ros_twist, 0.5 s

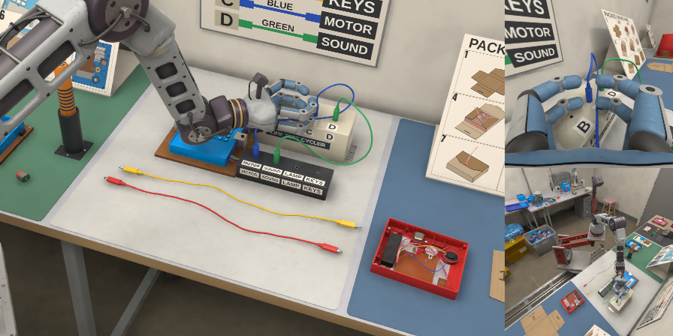R 521 -772 115, -4 -100 -3, -100 4 -1, 17, tips 18 -17 130, 18 17 131, -18 17 131, -18 -16 131. Base. Camera -468 -190 945, 68 -31 -67, -37 -93 6

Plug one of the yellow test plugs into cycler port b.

twist: {linear: {x: 0.003, y: 0.083, z: 0.148}, angular: {x: 0.39, y: -0.48, z: 0.17}}
gripper: {position: 0.021}
thumb: {thumb_x: 0.000, thumb_y: 0.000, thumb_z: 0.000}
index: {index_x: 0.000, index_y: 0.000, index_z: 0.000}
middle: {middle_x: 0.000, middle_y: 0.000, middle_z: 0.000}
ring: {ring_x: 0.000, ring_y: 0.000, ring_z: 0.000}
cmd_vel: {linear: {x: 0.000, y: 0.000}, angular: {z: 0.000}}
